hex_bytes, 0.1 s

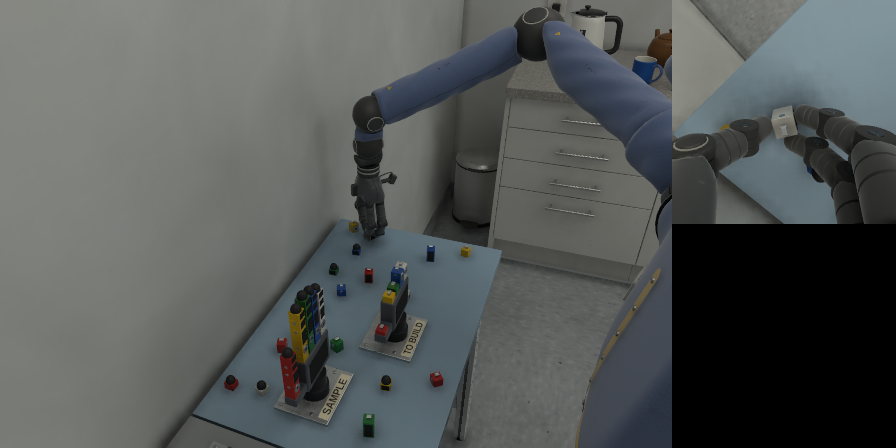R 53 905 1340, 0 100 1, 37 1 -93, 15, tips 0 -22 177, 15 20 178, -15 11 179. Base. Camera 941, -2 55 83, 100 4 0

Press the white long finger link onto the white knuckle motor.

80380C7FD800800800F438008557DC8007B97E98007F97DD800800800
